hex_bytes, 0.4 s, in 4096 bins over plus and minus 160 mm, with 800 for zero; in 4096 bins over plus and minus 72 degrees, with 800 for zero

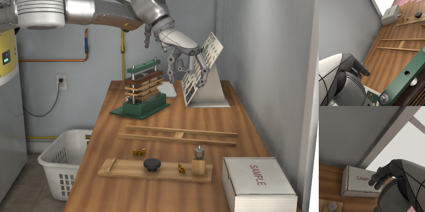R 75 337 1283, 0 100 0, 87 0 -49, 66, tips 12 10 134, 26 92 136, 7 92 135, -11 44 71. L -18 382 2001, 0 100 0, -70 0 71, 72, tips 9 10 133, 16 -111 135, 7 -47 80, -11 -44 71. Base. Camera 639, 0 31 95, 100 0 0

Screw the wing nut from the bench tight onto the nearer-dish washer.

8047FD7FE8008008005CB80080080080080080080080080080080080093D66D8618018037D875082375B80780089880E800800800800800800800800800
